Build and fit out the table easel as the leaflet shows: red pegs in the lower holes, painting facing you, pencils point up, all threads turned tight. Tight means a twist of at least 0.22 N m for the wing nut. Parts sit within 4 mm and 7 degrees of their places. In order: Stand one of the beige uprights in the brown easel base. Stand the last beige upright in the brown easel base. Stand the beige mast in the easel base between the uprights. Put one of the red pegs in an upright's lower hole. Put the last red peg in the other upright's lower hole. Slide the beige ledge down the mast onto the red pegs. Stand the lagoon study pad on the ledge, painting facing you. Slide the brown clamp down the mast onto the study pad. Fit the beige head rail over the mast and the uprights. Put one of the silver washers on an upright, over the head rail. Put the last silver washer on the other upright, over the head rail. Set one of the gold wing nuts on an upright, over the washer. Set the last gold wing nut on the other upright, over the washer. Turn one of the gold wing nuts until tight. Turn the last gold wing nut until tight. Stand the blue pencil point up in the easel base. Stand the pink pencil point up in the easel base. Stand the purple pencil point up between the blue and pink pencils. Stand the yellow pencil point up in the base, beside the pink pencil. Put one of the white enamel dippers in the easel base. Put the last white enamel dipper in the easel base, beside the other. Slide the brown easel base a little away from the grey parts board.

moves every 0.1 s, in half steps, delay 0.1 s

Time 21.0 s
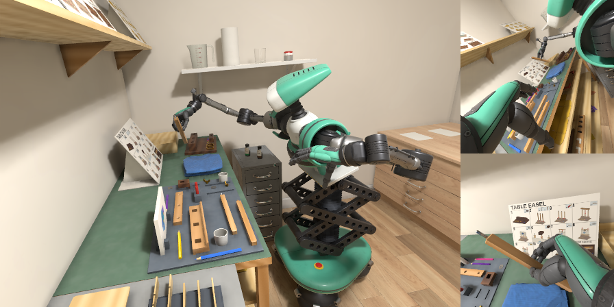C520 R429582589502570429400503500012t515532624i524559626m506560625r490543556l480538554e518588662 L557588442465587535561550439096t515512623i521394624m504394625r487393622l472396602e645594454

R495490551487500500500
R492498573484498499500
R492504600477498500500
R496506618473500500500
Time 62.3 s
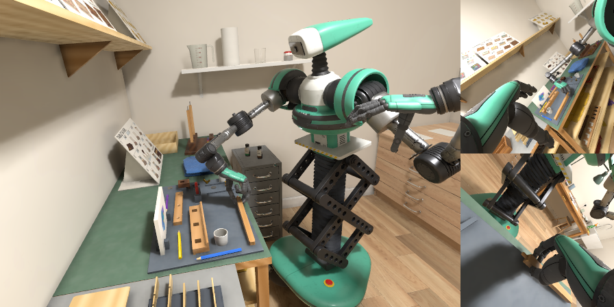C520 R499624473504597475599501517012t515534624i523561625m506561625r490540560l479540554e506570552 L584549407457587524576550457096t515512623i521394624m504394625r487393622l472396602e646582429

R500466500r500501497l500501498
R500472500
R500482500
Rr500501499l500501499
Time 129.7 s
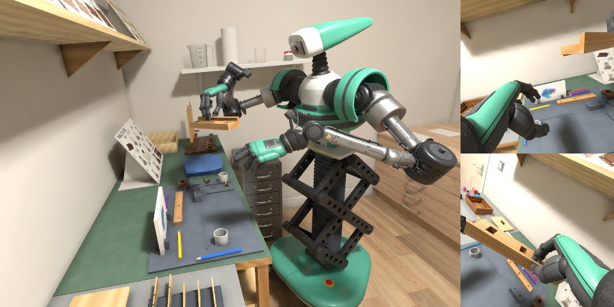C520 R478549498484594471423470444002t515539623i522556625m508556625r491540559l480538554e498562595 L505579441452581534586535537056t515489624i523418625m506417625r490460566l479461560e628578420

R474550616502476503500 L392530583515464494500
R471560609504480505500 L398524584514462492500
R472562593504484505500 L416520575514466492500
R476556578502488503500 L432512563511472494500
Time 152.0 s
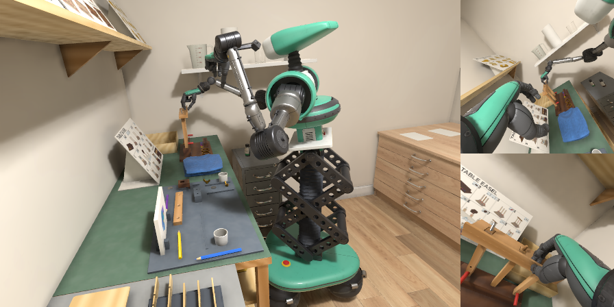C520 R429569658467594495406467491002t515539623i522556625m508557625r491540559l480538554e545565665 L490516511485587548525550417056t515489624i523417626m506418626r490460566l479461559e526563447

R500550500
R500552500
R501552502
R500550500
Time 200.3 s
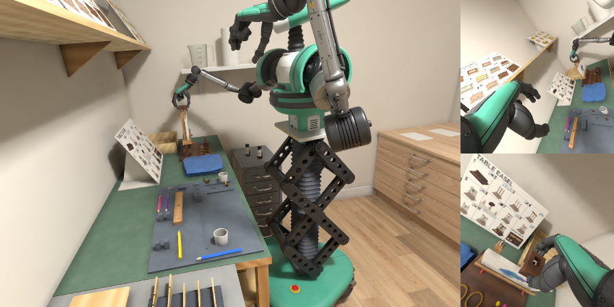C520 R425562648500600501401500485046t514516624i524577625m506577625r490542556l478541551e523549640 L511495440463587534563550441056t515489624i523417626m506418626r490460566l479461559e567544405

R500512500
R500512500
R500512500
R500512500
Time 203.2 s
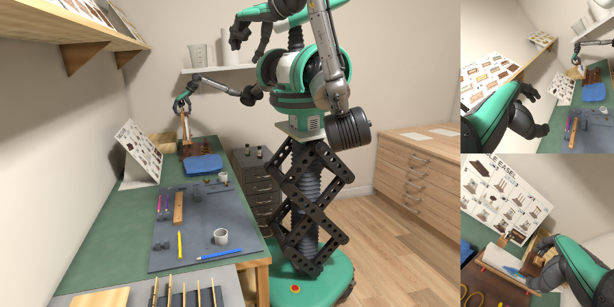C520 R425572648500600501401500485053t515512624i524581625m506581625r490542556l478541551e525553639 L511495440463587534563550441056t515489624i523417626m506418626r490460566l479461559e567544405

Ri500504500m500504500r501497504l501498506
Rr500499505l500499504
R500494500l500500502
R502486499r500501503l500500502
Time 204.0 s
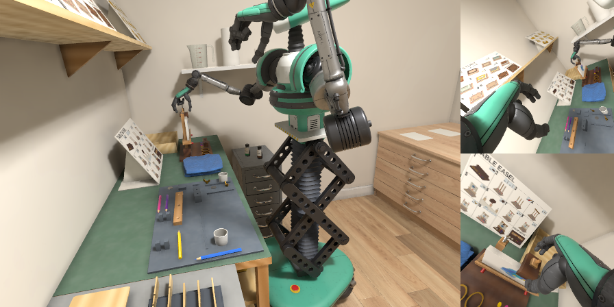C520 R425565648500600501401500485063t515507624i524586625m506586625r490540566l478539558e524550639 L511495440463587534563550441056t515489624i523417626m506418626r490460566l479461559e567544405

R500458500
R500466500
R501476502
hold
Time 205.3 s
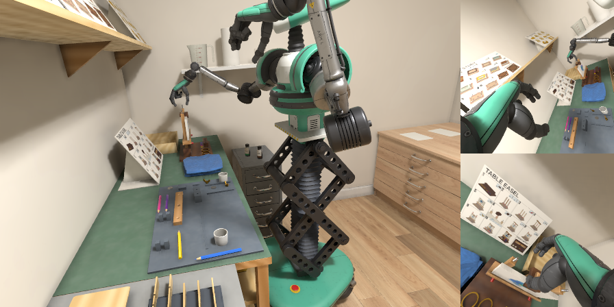C520 R425556633501600501401501485049t515515624i524579625m506579625r490540566l479539560e521549639 L511495440463587534563550441056t515489624i523417626m506418626r490460566l479461559e567544405

R505516366t500505500i500498500m500497500r500500499l500500499
R506522368t500501500i500499500m500499500r500501500l500499500
R508526370499500498500
R508530370l500500501
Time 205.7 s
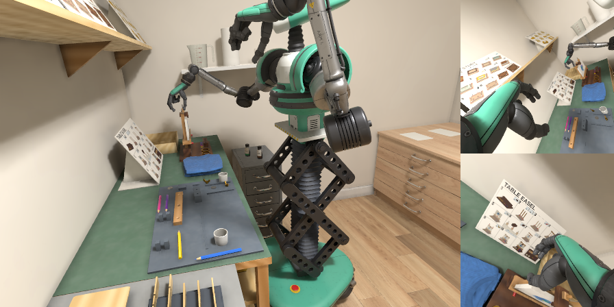C520 R427559606501600502401501485039t515520624i524574625m506574625r490540566l479539559e518554634 L511495440463587534563550441056t515489624i523417626m506418626r490460566l479461559e567544405

R508532370
R507538372r500499500
R508542374
R508544374497500500500
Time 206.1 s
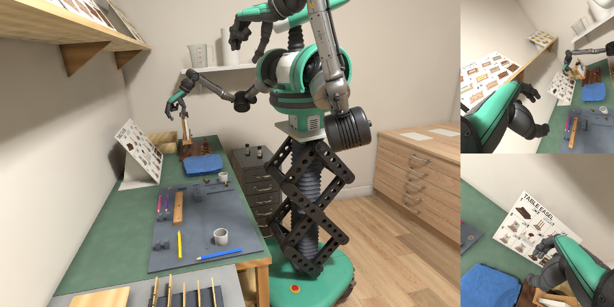C520 R429565580502600502401502486040t515519624i524574625m506574625r490541566l478539560e512559625 L511495440463587534563550441056t515489624i523417626m506418626r490460566l479461559e567544405

R510546376
R509550378
R509552378
R509554378
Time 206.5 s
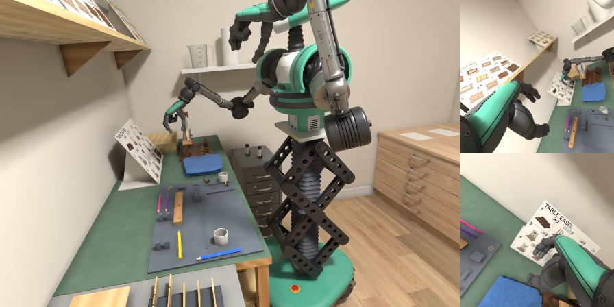C520 R431576552502600501401502486041t515519624i524574625m506574625r490540566l478539560e507566608 L511495440463587534563550441056t515489624i523417626m506418626r490460566l479461559e567544405

R510556380
R512560382
R511564384
R511566384
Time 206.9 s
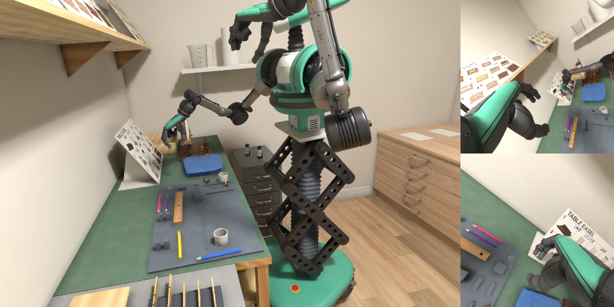C520 R433588528502600501401502485041t515519624i524574625m506574625r490540566l478539560e505570593 L511495440463587534563550441056t515489624i523417626m506418626r490460566l479461559e567544405

R511568387
R511572387
R512574392497500502500
R510576400
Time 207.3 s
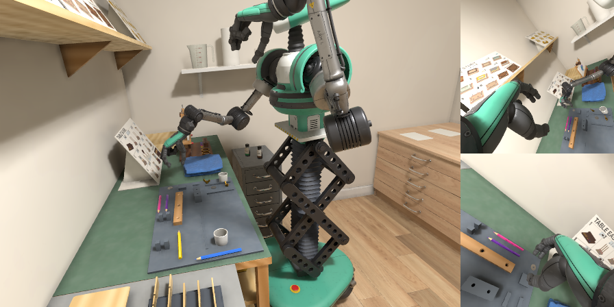C520 R436602505502600501401502485041t515519624i524574625m506574625r490540566l478539560e506572576 L511495440463587534563550441056t515489624i523417626m506418626r490460566l479461559e567544405

R510572413
R509566428500500503500e501488444
R507556445e490482463
R502546466e486480481
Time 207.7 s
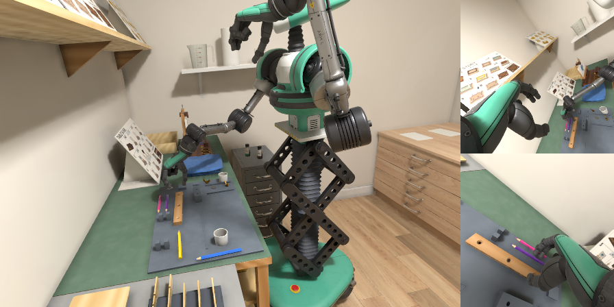C520 R438614489501600501401501485041t515519624i524574625m506574625r490540566l478539560e507571566 L511495440463587534563550441056t515489624i523417626m506418626r490460566l479461559e567544405

R501534482e486484491
R501518492e492490499
hold
hold
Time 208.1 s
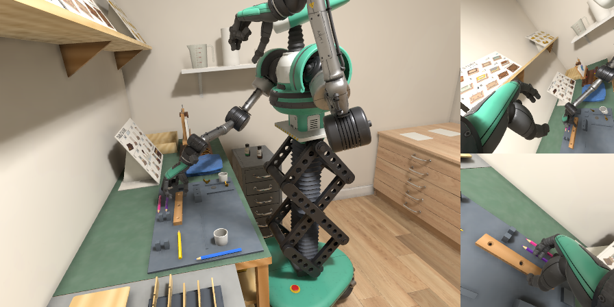C520 R438622484500600500401500485041t515519624i524574625m506574625r490540566l478539560e504568563 L511495440463587534563550441056t515489624i523417626m506418626r490460566l479461559e567544405

hold
hold
R501508502
R501516502e494496502
R501526502e491492502
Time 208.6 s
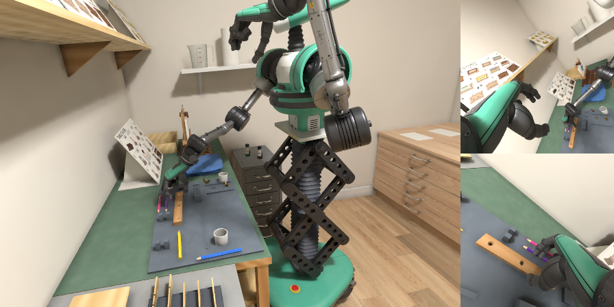C520 R438622484500600500401500485041t515519624i524574625m506574625r490540566l478539560e504568563 L511495440463587534563550441056t515489624i523417626m506418626r490460566l479461559e567544405

R498528501e493492500
R500526500500498500500e498496497
R500522500e498496497
R500516500e496496498
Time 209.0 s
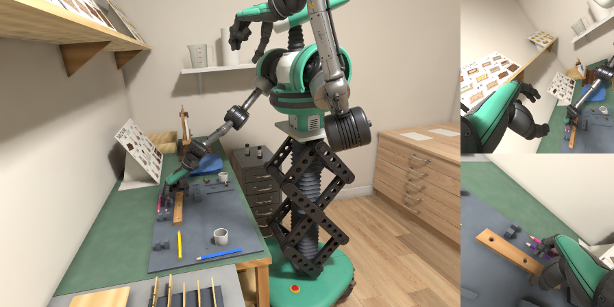C520 R438628484500600500401500484041t515519624i524574625m506574625r490540566l478539560e503566563 L511495440463587534563550441056t515489624i523417626m506418626r490460566l479461559e567544405

R500512500e494494499
R500506500e494496499
hold
R501500502
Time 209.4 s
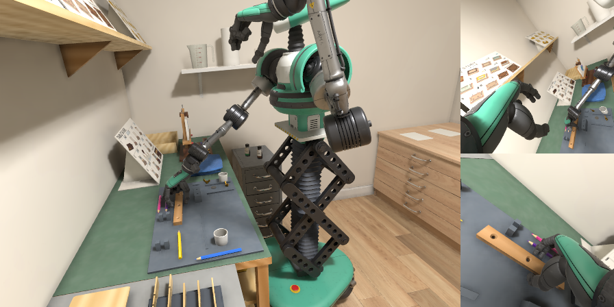C520 R438630484500600500401500484041t515519624i524574625m506574625r490540566l478539560e502565563 L511495440463587534563550441056t515489624i523417626m506418626r490460566l479461559e567544405

R501500502
hold
hold
Rt500503500i500498500m500497500
Rt500505500i500495500m500495500
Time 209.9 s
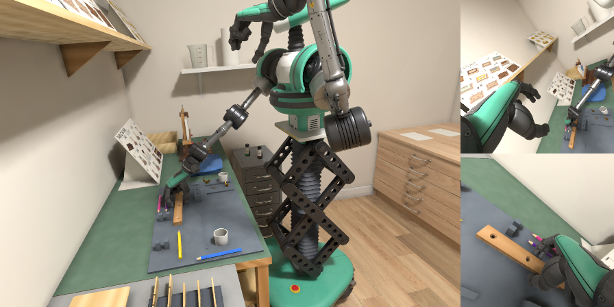C520 R438630484500600500401500484040t515519624i524574625m506574625r490540566l478539560e502566563 L511495440463587534563550441056t515489624i523417626m506418626r490460566l479461559e567544405

Rm500495500
Rt500504500i500495500m500495500
Rt500504500i500495500m500495500
Rt500504500i500495500m500495500
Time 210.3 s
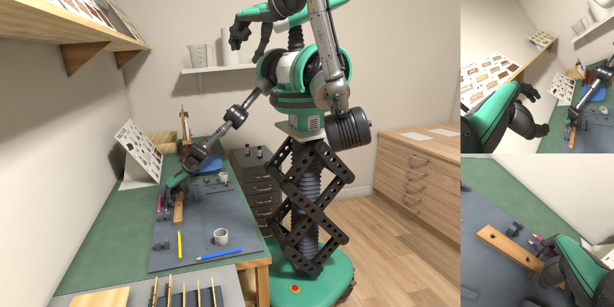C520 R438630484500600500401500484029t515524624i524569625m506568626r490540566l478539560e502566563 L511495440463587534563550441056t515489624i523417626m506418626r490460566l479461559e567544405

Rt500500499i500499500m500499500
Rt500508498i499497499m500497498r500501499l500500499
Rt501516496i499494498m500494497r500500497l501500497
Rt502521494i499491497m500491496
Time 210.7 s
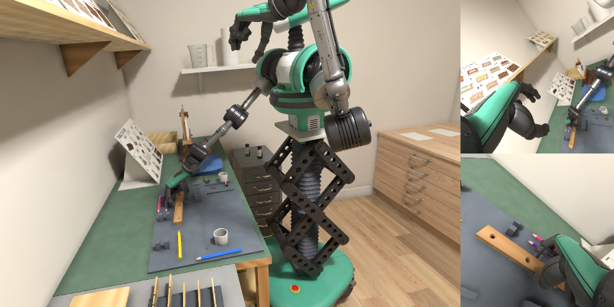C520 R438630484500600500401500484026t515525624i523567625m506566625r490540566l478539559e502566563 L511495440463587534563550441056t515489624i523417626m506418626r490460566l479461559e567544405

R500498500t502519495r500500497l501501497
R500492500t502519495i499491498m500490497r500500497l501500497
R500484500r500500497l501500498
R500472500r500500497l500500498
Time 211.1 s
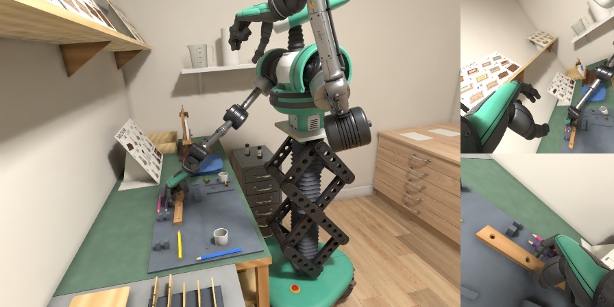C520 R438629484500600500401500484025t515526624i524566625m507566625r490540561l479539555e502565563 L511495440463587534563550441056t515489624i523417626m506418626r490460566l479461559e567544405

R500464500
R500460500i499490497m499490496r500501497l500500498
R500462500
R500470500l500501498
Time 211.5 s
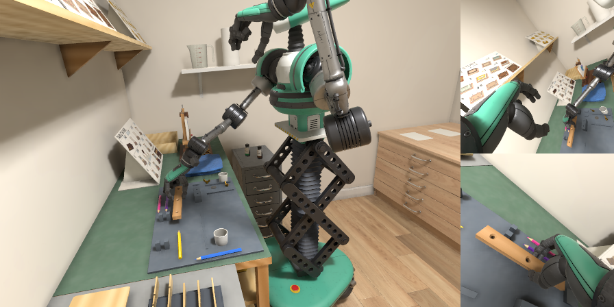C520 R438622484500600500401500484025t515526624i524566625m506566625r491540558l479540553e501565565 L511495440463587534563550441056t515489624i523417626m506418626r490460566l479461559e567544405

R500478500
R498488501r499501499
R498494501
Rr500501499l500501499
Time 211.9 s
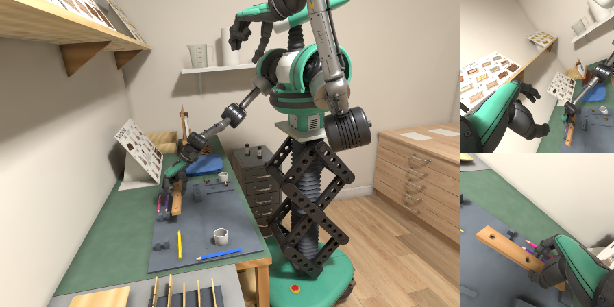C520 R438619484500600500401500484025t515526624i524566625m506566625r490542557l478541551e500564565 L511495440463587534563550441056t515489624i523417626m506418626r490460566l479461559e567544405

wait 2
R500486507r499502499
R498470517
R492452533
R491442549
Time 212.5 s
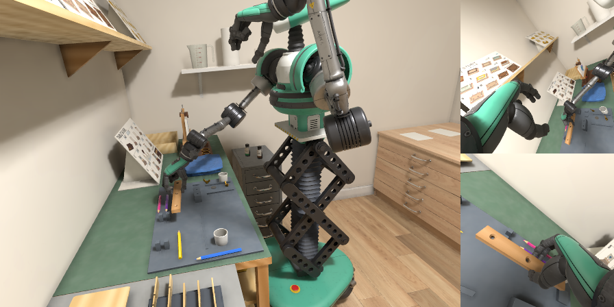C520 R438615486500600500401500484025t515526624i524566625m506566625r490543556l478542551e499564569 L511495440463587534563550441056t515489624i523417626m506418626r490460566l479461559e567544405

R487428570500500497500e481488569
R486418585e480482580
R485412596
R485416601
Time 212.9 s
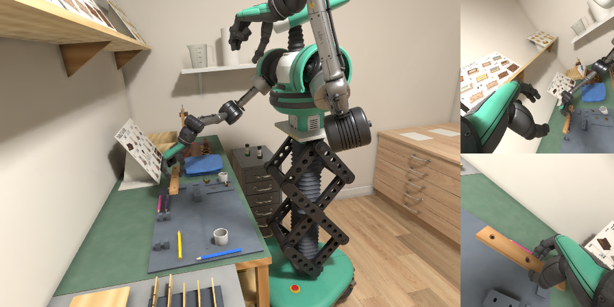C520 R435601501500600500401500484025t515526624i524566625m506566625r490543556l478542551e495561584 L511495440463587534563550441056t515489624i523417626m506418626r490460566l479461559e567544405

R485420604499500498500
R484424606
R487428610
R486432612e509468583
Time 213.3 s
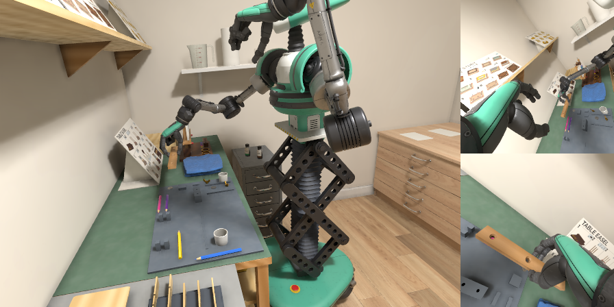C520 R432585521500600499401500485025t515526624i524566625m506566625r490543556l478542551e496557601 L511495440463587534563550441056t515489624i523417626m506418626r490460566l479461559e567544405

R488436614e514464582
R486438615
R487442617
R488446618
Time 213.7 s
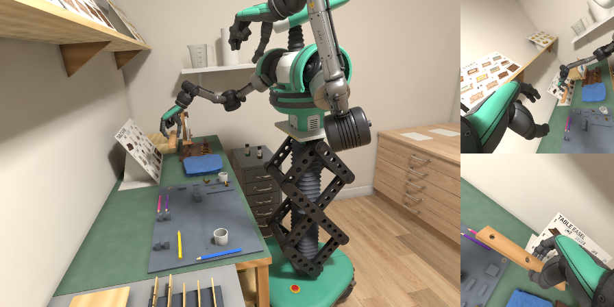C520 R429573544501600499401501485025t515526624i524566625m506566625r490543556l478542551e499551617 L511495440463587534563550441056t515489624i523417626m506418626r490460566l479461559e567544405

R490448620
R491452622
R490456624
R490460624499500498500
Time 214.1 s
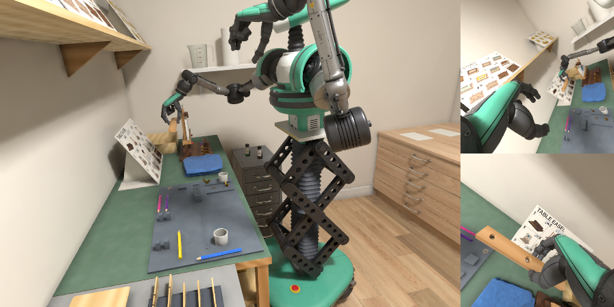C520 R427564565501600499401501484025t515526624i524566625m506566625r490543556l478542551e505546628 L511495440463587534563550441056t515489624i523417626m506418626r490460566l479461559e567544405

R490464624
R493466625e547452553
R493470628
R493474628
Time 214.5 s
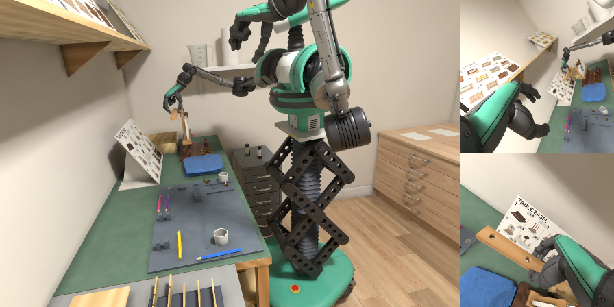C520 R425557590502600499401502484025t515526624i524566625m506566625r490543556l478542551e514537640 L511495440463587534563550441056t515489624i523417626m506418626r490460566l479461559e567544405

R493478628
R496482628
R497488630500500503500
R497494630
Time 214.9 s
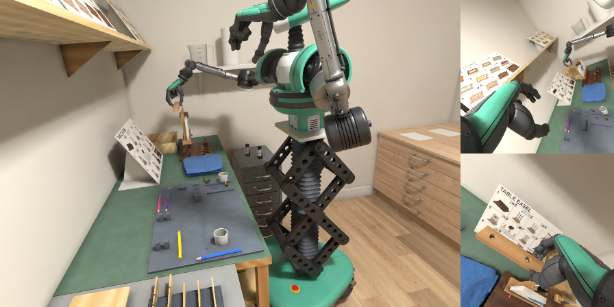C520 R423552619502600498401502484025t515526624i524566625m506566625r490543556l478542551e524527648 L511495440463587534563550441056t515489624i523417626m506418626r490460566l479461559e567544405

R498500624
R498504614
R499510596
R499512576
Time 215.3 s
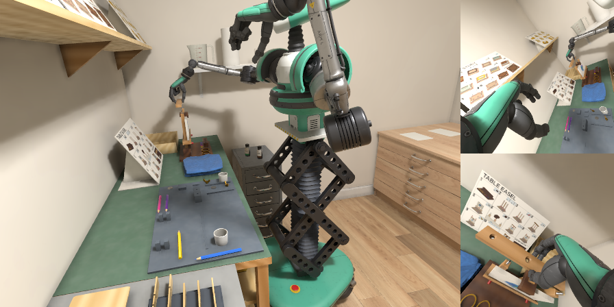C520 R422552643501600498401501484025t515526624i524566625m506566625r490543556l478542551e526525649 L511495440463587534563550441056t515489624i523417626m506418626r490460566l479461559e567544405

R499514553
R499514533
R501510514
hold
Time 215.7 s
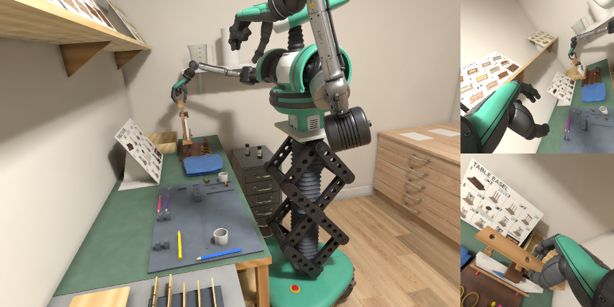C520 R422555653501600498401501484025t515526624i524566625m506566625r490543556l478542551e526526649 L511495440463587534563550441056t515489624i523417626m506418626r490460566l479461559e567544405

hold
hold
R500500500498500501500
hold
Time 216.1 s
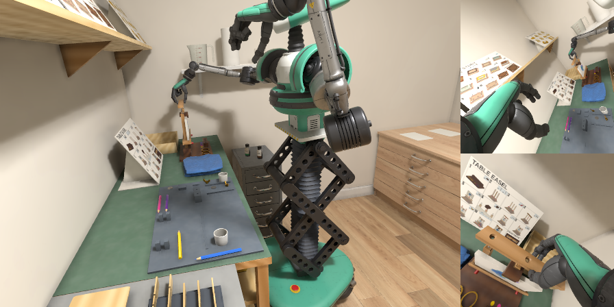C520 R422555653501600498401501484025t515526624i524566625m506566625r490543556l478542551e526526649 L511495440463587534563550441056t515489624i523417626m506418626r490460566l479461559e567544405

hold
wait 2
R502502499
R503506500
R503510500
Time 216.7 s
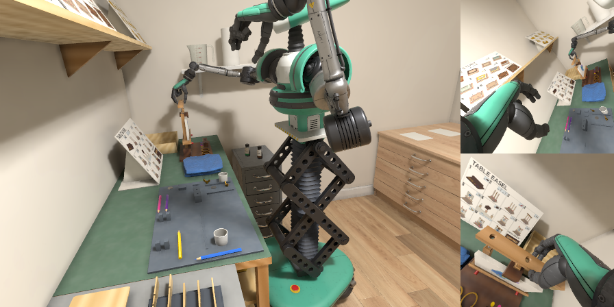C520 R422556653501600497401500484025t515526624i524566625m506566625r490543556l478542551e526525649 L511495440463587534563550441056t515489624i523417626m506418626r490460566l479461559e567544405

R501508502
R501508502
R500506500
R502506499
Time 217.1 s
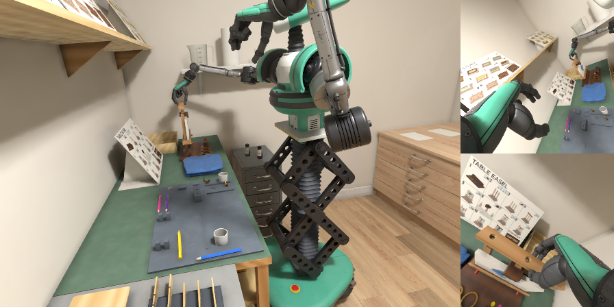C520 R422558654501600497401500484025t515526624i524566625m506566625r490543556l478542551e527525649 L511495440463587534563550441056t515489624i523417626m506418626r490460566l479461559e567544405

R502506499
R501506502
R500506500
R500510500
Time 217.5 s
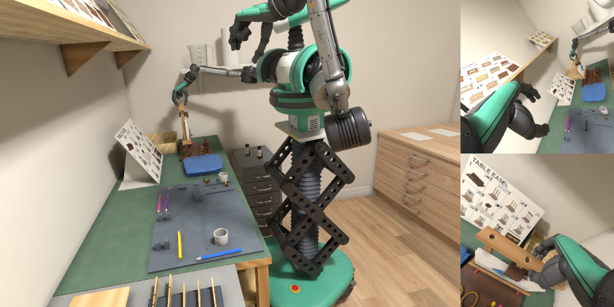C520 R422559654500600497401500484025t515526624i524566625m506566625r490543556l478542551e527525649 L511495440463587534563550441056t515489624i523417626m506418626r490460566l479461559e567544405

R502512499
R500510500
R500510500
R500512500
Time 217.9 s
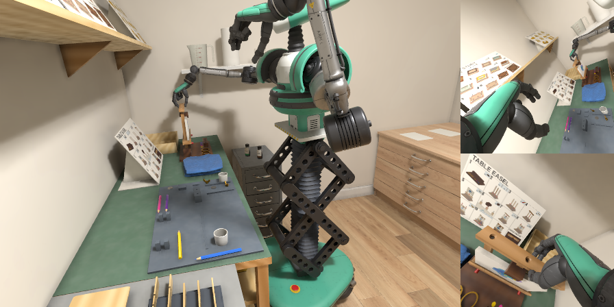C520 R422561654500600497401500484025t515526624i524566625m506566625r490543556l478542551e528526650 L511495440463587534563550441056t515489624i523417626m506418626r490460566l479461559e567544405

R500512500
R500510500
R500510500
R502506499
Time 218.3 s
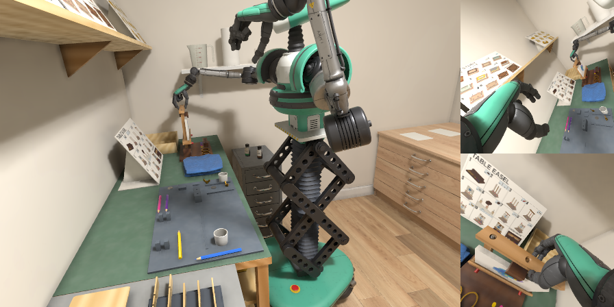C520 R422564654501600497401500484025t515526624i524566625m506566625r490543556l478542551e528526650 L511495440463587534563550441056t515489624i523417626m506418626r490460566l479461559e567544405

R502504499
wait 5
R500500500t501510498i499495499m500496499
Rt501500500i500499500m500499500
Rt500499500i500501500m500501500
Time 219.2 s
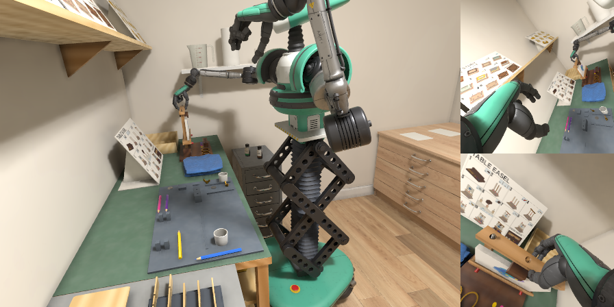C520 R423565654500600497401500484025t515526624i524566625m506566625r490543556l478542551e528526650 L511495440463587534563550441056t515489624i523417626m506418626r490460566l479461559e567544405

Rt500499500i500502500m500502500
Rt500499500i500503500m500502500
Rt500498500i500503500m500503500
Rt500494500i500506500m500507500r500498504l500499503
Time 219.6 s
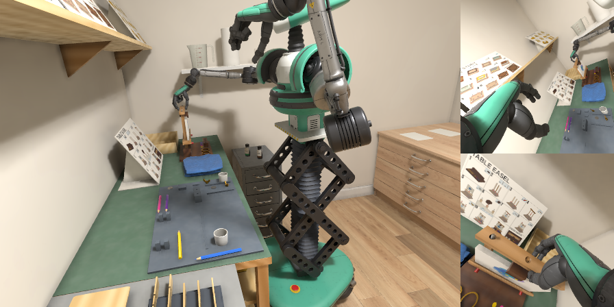C520 R423565654501600497401500484030t515524624i524569625m506568625r490543556l478542551e528526650 L511495440463587534563550441056t515489624i523417626m506418626r490460566l479461559e567544405

Rt500496500m500506500r500499503
Rt500497500r500498507l501498506
Rr500500504
R500494500r500500504l500500503
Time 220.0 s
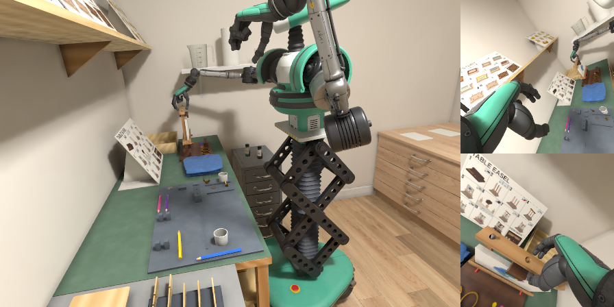C520 R423565654501600497401500484040t515519624i524574625m506575626r490542560l478540555e528526650 L511495440463587534563550441056t515489624i523417626m506418626r490460566l479461559e567544405

R500486500r500500502l500500502
R501474502r500500502
R501462502
R501458502r500499501l501500501
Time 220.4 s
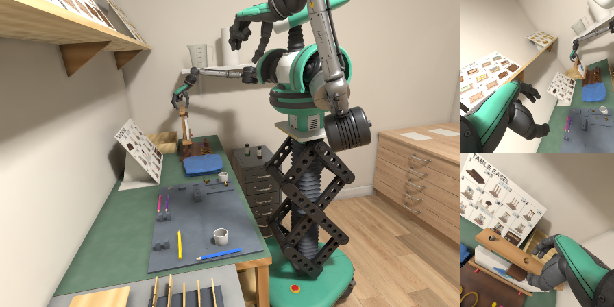C520 R423563654501600497401500484041t515519624i524574625m506575626r490541564l478539558e528525650 L511495440463587534563550441056t515489624i523417626m506418626r490460566l479461559e567544405

R500462500r500499501
R500474500
Rr500500501
Rr500500501
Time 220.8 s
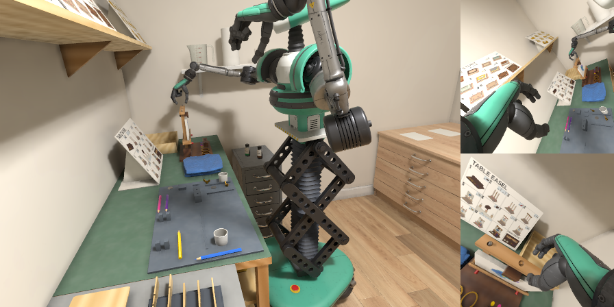C520 R423555654500600497401500484041t515519624i524574625m506575626r490541565l479539559e526525649 L511495440463587534563550441056t515489624i523417626m506418626r490460566l479461559e567544405

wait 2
Rt500499500i500502500m500499499
Rt500493501i498510501m499490495
Rt500482501i496520501m498478480
Rt500474499i493523499m499472461
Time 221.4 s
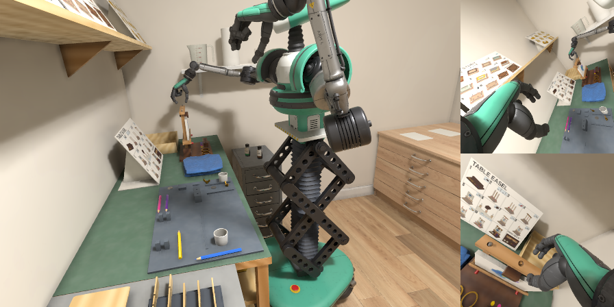C520 R423555654501600497401500484045t515515625i523581626m506568622r490540566l479539559e526525649 L511495440463587534563550441056t515489624i523417626m506418626r490460566l479461559e567544405

Rt500477498i494520497m501481457
Ri495512497m501493473
hold
Rm500500497
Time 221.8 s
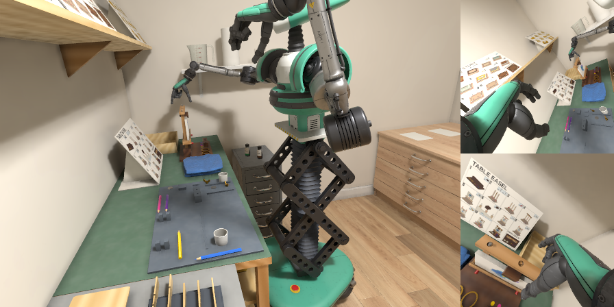C520 R423555654501600497401500484070t515489624i516604624m506544578r490540566l479539559e526525649 L511495440463587534563550441056t515489624i523417626m506418626r490460566l479461559e567544405

Rt500499500
hold
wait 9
R501486494t500503501i500495502
R500474483500502500500t500508501i500487502
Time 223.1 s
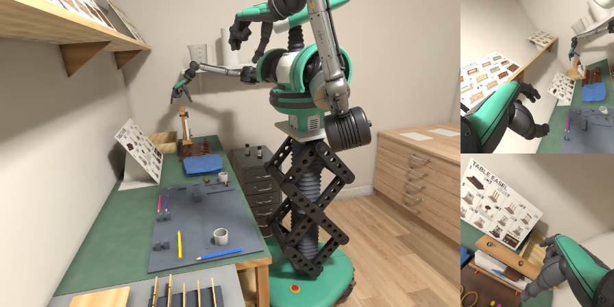C520 R423555654501600497401500484072t515488623i515606624m506544575r490540566l479539559e526525649 L511495440463587534563550441056t515489624i523417626m506418626r490460566l479461559e567544405

R499474456500506500500t500513501i500484499
R499490426500508500500t500512500i500488496
R504512395501510502500t500510497i500490489e523476510
R508530377501510502500t500510490i501489484e519478508
